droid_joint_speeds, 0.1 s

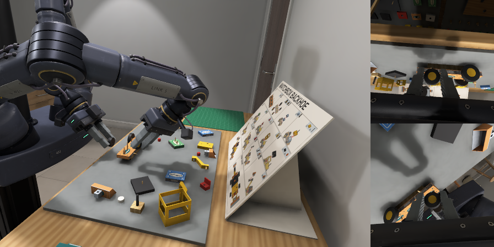R joints 2 68 38 63 -35 108 -104, 451 -68 76, -64 -10 -76, -37 -83 42, 29. L joints -79 49 -17 131 -91 35 149, 334 -44 57, 69 0 -72, 0 100 1, 29. Torso joints 463. Base. Camera 686 -623 369, -17 92 -35, 98 21 7

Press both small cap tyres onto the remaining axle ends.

[0.08, 0.20, 0.25, -0.16, -0.14, -0.03, -1.03, 1.00, 0.11, 0.30, 0.00, -0.06, -0.42, -0.03, 0.46, 0.99, -0.001, 0.000, 0.000, 0.00]
